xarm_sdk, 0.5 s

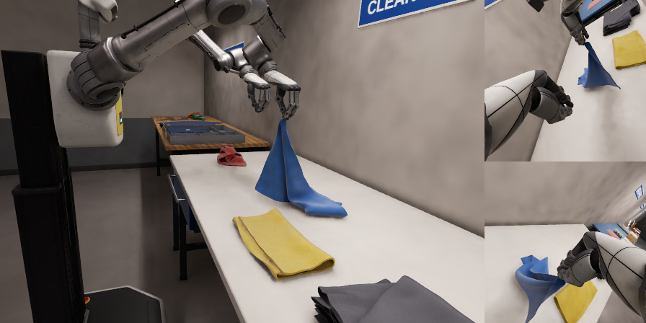R 667 -236 1144, 8 0 -100, 57 -82 5, 0, tips 17 41 134, 23 49 134, 5 54 136, -11 52 132. L 666 18 1144, 8 0 -100, -57 82 -5, 0, tips 18 -46 133, 26 -56 136, 6 -55 135, -11 -55 131. Base. Camera 190 -1115 1227, 33 91 -24, 94 -33 3
right.set_servo_cartesian([667.5, -236.2, 1143.8, 177.3, -4.0, 35.2])
right.set_gripper_position(0)
right.move_thumb(17.0, 41.4, 133.9)
right.move_index(23.4, 49.4, 134.1)
right.move_middle(5.2, 54.1, 135.9)
right.move_ring(-11.2, 51.6, 131.6)
left.set_servo_cartesian([666.3, 17.6, 1144.4, -177.3, 3.8, -144.9])
left.set_gripper_position(0)
left.move_thumb(17.8, -45.6, 133.1)
left.move_index(25.5, -56.1, 135.7)
left.move_middle(6.3, -55.1, 134.8)
left.move_ring(-11.1, -55.1, 131.2)
base.move(0.0, 0.0, 0.0)

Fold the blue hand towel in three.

right.set_servo_cartesian([658.0, -236.5, 1149.6, 177.1, -4.4, 35.2])
right.move_thumb(20.1, 69.3, 120.9)
right.move_index(19.6, 35.5, 127.4)
right.move_middle(5.4, 43.7, 130.2)
right.move_ring(-11.1, 51.8, 130.8)
left.set_servo_cartesian([657.0, 17.3, 1150.2, -177.0, 4.3, -144.8])
left.set_gripper_position(4)
left.move_thumb(17.9, -46.8, 132.6)
left.move_index(25.0, -54.3, 135.1)
left.move_middle(6.3, -55.4, 134.9)
left.move_ring(-11.1, -55.2, 131.2)
base.move(-101.3, -0.8, 0.0)
